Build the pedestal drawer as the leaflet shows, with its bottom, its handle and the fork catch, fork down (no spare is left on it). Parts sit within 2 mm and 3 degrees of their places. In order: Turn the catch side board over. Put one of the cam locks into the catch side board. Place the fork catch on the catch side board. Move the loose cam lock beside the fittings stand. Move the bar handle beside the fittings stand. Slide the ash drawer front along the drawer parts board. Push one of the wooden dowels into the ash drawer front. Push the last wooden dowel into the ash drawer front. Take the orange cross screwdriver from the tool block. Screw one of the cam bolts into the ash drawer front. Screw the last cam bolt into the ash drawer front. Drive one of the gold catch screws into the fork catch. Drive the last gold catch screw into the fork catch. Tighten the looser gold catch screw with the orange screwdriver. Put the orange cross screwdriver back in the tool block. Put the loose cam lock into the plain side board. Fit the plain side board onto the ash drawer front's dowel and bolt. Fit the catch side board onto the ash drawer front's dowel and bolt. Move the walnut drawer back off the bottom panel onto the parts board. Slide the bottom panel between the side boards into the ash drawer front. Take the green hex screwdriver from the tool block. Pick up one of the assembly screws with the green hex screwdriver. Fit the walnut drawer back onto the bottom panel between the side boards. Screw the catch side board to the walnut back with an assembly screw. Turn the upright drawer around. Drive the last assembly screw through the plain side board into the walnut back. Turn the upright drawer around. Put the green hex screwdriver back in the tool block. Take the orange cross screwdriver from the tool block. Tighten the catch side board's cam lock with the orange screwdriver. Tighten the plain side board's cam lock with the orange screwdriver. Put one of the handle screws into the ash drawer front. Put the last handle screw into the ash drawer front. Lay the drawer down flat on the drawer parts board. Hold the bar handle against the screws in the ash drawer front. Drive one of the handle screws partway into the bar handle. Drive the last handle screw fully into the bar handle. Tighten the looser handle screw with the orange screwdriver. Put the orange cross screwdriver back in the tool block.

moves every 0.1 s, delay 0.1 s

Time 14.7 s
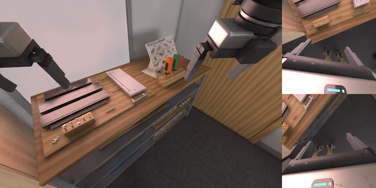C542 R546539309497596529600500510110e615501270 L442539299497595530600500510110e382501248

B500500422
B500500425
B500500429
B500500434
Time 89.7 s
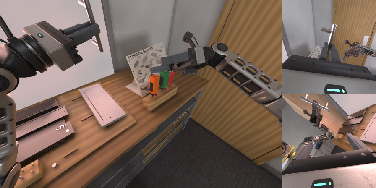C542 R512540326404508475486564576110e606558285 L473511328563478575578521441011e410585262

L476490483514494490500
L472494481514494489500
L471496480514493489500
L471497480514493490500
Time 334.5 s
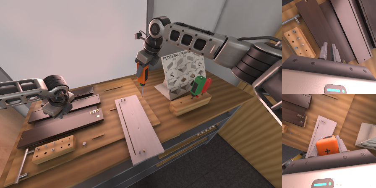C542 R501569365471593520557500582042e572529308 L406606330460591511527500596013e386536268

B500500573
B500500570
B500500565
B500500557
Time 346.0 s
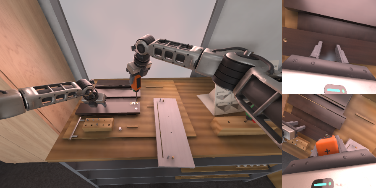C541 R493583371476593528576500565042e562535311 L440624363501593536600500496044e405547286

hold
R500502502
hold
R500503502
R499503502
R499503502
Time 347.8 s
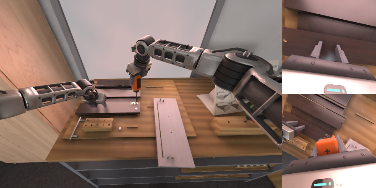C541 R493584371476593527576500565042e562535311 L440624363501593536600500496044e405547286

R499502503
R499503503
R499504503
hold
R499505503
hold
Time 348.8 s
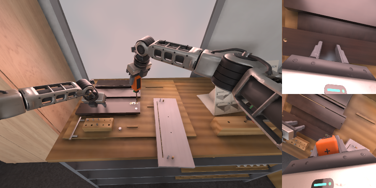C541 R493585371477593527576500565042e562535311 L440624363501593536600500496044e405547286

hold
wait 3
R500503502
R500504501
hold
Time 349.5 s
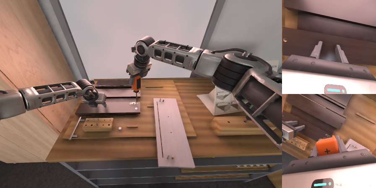C541 R493585371476593527576500565042e562535311 L440624363501593536600500496044e405547286

R500505502
R500506502
R500507502
hold
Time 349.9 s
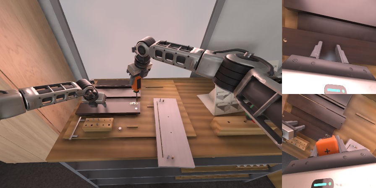C541 R493585370476593528576500565042e563536311 L440624363501593536600500496044e405547286

R500508502
hold
hold
R500508502
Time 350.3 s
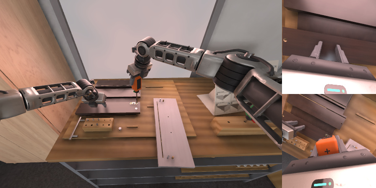C541 R494585370476593528576500565042e563536311 L440624363501593536600500496044e405547286

R500509502
hold
hold
hold
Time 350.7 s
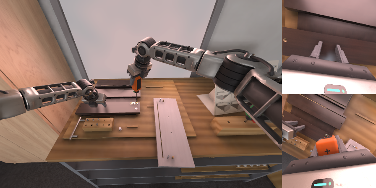C541 R494585370476593528576500565042e563536311 L440624363501593536600500496044e405547286

hold
hold
hold
hold
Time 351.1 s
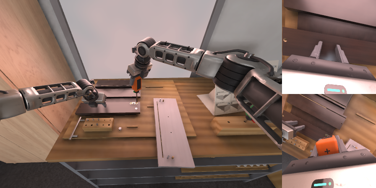C541 R494585370476593528576500565042e563536311 L440624363501593536600500496044e405547286

hold
hold
hold
hold
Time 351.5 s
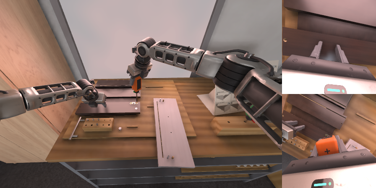C541 R494585370476593528576500565042e563536311 L440624363501593536600500496044e405547286

hold
hold
hold
hold
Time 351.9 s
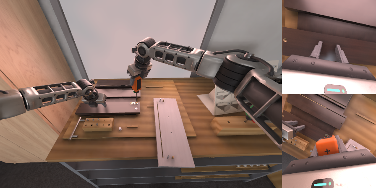C541 R494585370476593528576500565042e563536311 L440624363501593536600500496044e405547286

hold
hold
hold
hold
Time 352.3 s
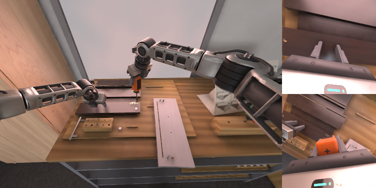C541 R494585370476593528576500565042e563536311 L440624363501593536600500496044e405547286

hold
hold
hold
hold
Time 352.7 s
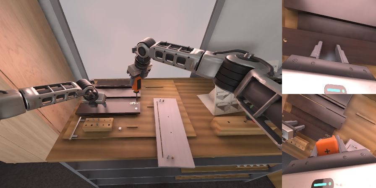C541 R494585370476593528576500565042e563536311 L440624363501593536600500496044e405547286

hold
hold
hold
hold
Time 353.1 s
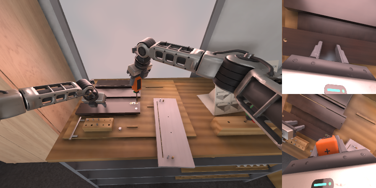C541 R494585370476593528576500565042e563536311 L440624363501593536600500496044e405547286

hold
hold
hold
hold
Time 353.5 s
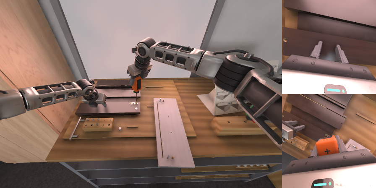C541 R494585370476593528576500565042e563536311 L440624363501593536600500496044e405547286

hold
hold
R500507502
R500508502
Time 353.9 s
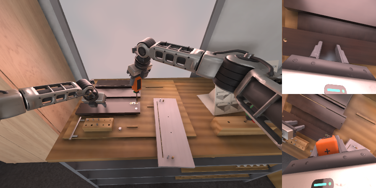C541 R494585370476593528576500565042e563536311 L440624363501593536600500496044e405547286

R500510502
R500511501
R500513501
R501514502
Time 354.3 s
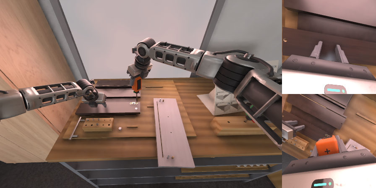C541 R494585370475593529576500565042e563536311 L440624363501593536600500496044e405547286

R501515502
R501516502
hold
hold
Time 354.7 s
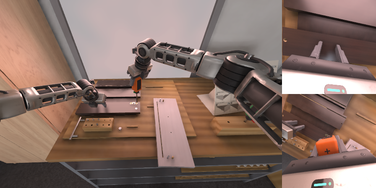C541 R494586370475593529576500565042e563537311 L440624363501593537600500496044e405547286

hold
R501516502
hold
hold
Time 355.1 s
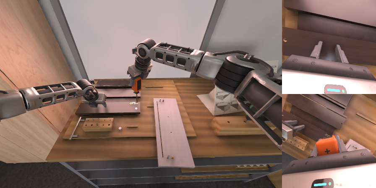C541 R494586370475593529576500565042e564537311 L440624363501593537600500496044e405547286

hold
R500515502
hold
R501515501
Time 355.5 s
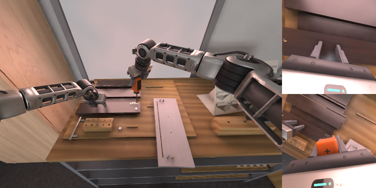C541 R494586370475593529576500565042e564537311 L440624363501593537600500496044e405547286

R501515501
R501515502
hold
R501515502
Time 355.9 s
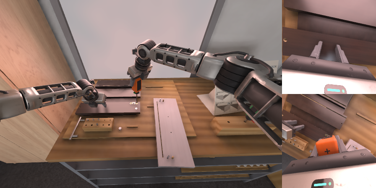C541 R494587370475592529576500565042e564537311 L440624363501593537600500496044e405547286

hold
R501515502
R501516502
hold
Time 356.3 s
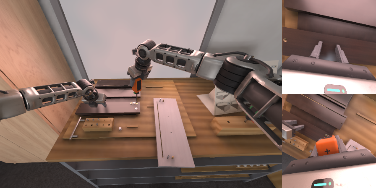C541 R494587370475592529576500566042e564537311 L440624363501593537600500496044e405547286

hold
hold
R501516502
hold
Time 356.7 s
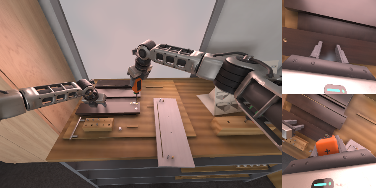C541 R494587370475592529575500566042e564537311 L440624363501593537600500496044e405547286

hold
R501517502
hold
hold
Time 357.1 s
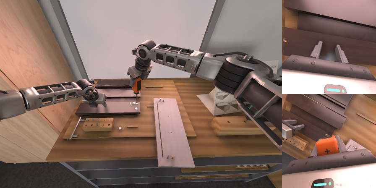C541 R494587370475592529575500566042e564537311 L440624364501593537600500496044e405547286

hold
R501518502
hold
hold
